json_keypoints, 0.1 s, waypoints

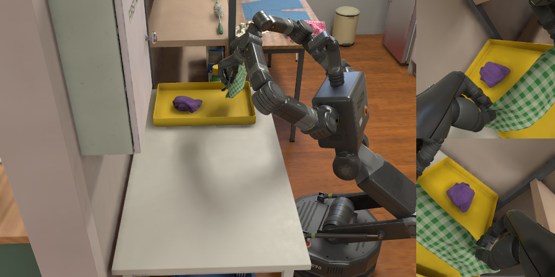R 559 1 1072, 1 0 -100, 91 41 0, 2, tips 16 33 125, 23 50 125, 7 50 127, -12 47 122, -28 49 109. L 520 186 1072, 0 0 -100, -100 0 0, 0, tips 17 -34 125, 20 -50 125, 5 -48 125, -13 -47 122, -28 -49 110. Base. Camera -212 1782 1976, 38 -73 -57, -89 -46 -2
{"right": {"points": [557.8, 1.2, 1192.2, 548.8, -3.6, 1072.1, 568.6, 5.2, 1072.2], "thumb": [16.0, 33.4, 125.2], "index": [22.5, 49.8, 125.5], "middle": [7.1, 50.4, 126.6], "ring": [-12.5, 47.4, 122.0], "little": [-27.9, 49.2, 109.2]}, "left": {"points": [520.7, 186.0, 1192.3, 510.3, 185.7, 1072.3, 530.3, 185.7, 1072.3], "thumb": [16.7, -34.1, 124.9], "index": [20.4, -49.8, 125.5], "middle": [5.3, -48.5, 125.4], "ring": [-12.9, -46.9, 121.8], "little": [-27.8, -48.7, 109.6]}, "base": [0.0, 0.0, 0.000]}

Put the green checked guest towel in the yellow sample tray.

{"right": {"points": [563.6, -6.3, 1154.5, 561.0, -17.0, 1034.6, 577.3, -5.3, 1034.9], "thumb": [18.1, 65.7, 111.7], "index": [18.6, 31.9, 117.6], "middle": [5.2, 39.3, 120.9], "ring": [-12.4, 46.8, 121.8], "little": [-27.8, 49.8, 109.1]}, "left": {"points": [491.1, 169.0, 1155.5, 484.0, 160.3, 1035.6, 503.6, 164.3, 1035.8], "thumb": [18.6, -65.2, 111.6], "index": [18.9, -32.5, 117.1], "middle": [4.5, -40.5, 120.7], "ring": [-12.9, -46.7, 121.7], "little": [-27.7, -48.7, 109.6]}, "base": [-0.2, 0.1, 0.000]}
